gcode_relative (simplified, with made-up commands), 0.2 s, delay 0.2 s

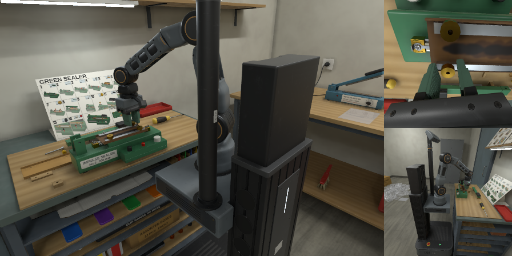R 383 153 120, 1 1 -100, -18 98 1, 31. Base. Camera -452 576 467, 68 -62 -39, -68 -74 -2

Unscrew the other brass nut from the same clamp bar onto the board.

G91 G1 X0.0 Y0.0 Z0.0 A0.0 B0.0 C-25.6 S30.8
